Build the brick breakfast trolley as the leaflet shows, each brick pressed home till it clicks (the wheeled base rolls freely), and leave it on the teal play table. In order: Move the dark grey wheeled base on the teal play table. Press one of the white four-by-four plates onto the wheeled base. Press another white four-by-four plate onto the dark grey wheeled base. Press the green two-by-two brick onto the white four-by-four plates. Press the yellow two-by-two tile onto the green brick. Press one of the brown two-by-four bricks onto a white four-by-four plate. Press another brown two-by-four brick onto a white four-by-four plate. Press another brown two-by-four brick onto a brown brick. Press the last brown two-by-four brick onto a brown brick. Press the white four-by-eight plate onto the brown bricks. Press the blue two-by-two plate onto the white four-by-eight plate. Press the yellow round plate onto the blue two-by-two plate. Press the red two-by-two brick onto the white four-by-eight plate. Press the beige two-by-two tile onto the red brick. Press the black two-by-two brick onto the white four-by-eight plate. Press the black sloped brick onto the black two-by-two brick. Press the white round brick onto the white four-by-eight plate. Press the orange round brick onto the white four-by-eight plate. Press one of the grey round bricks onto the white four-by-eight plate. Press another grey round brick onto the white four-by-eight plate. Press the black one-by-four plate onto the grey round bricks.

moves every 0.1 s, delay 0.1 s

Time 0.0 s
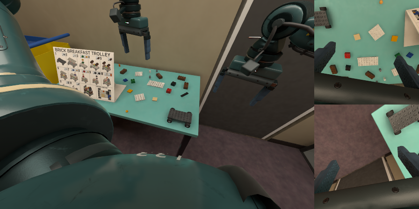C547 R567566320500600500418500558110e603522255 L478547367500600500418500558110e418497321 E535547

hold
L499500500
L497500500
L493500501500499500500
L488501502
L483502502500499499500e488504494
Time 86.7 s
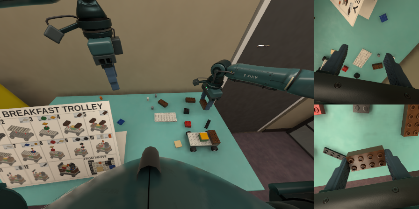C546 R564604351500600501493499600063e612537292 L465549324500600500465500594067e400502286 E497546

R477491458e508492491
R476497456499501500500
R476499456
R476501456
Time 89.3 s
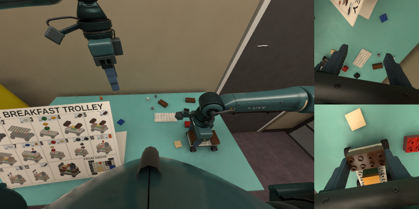C546 R540614307499600500496500600063e612541292 L465549324500600500465500594067e400502286 E497546

R501511500
R501513500
R502513500
hold
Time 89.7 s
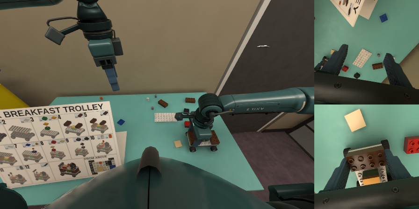C546 R540615307499600500496500600063e612541293 L465549324500600500465500594067e400502287 E497546

hold
hold
R501505500
R501501500500500499510
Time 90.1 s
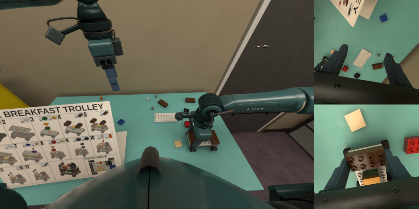C546 R540614307499600500496500600063e612541293 L465549324500600500465500594067e400502287 E497546

R501500500500500499505
hold
hold
hold
hold
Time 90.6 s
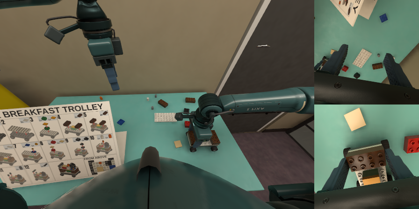C546 R540614307500600500496500600068e612541293 L465549324500600500465500594067e400502286 E497546

R500487500
R499475502500501500500
R494476513500505500500
R488485525500510500479
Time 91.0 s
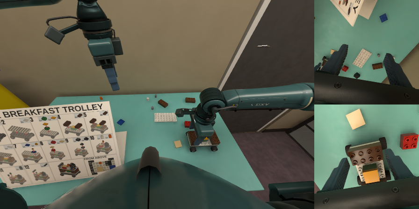C546 R539607309500600500499500600068e612538293 L465549324500600500465500594067e400502287 E497546

R482495537500514500500e478494520
R478502545500516500500
R477506549500517500500
R477507549500517500500
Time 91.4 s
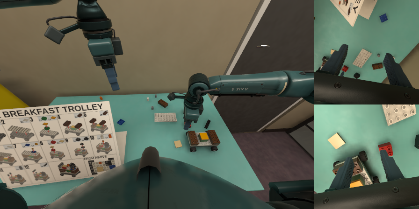C546 R532606324500600500518500598047e604537300 L465549324500600500465500594067e400502286 E497546

R477506549501517500500
R476506549501517500500
R476506550501517500500
R477506550501517500500
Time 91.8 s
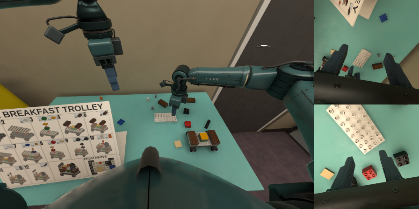C546 R522609345500600499542500591047e589539309 L465549324500600500465500594067e400502286 E497546

R478506548501517500500
R478506547501516500500
R480507541501514500500
R484508534501511500500
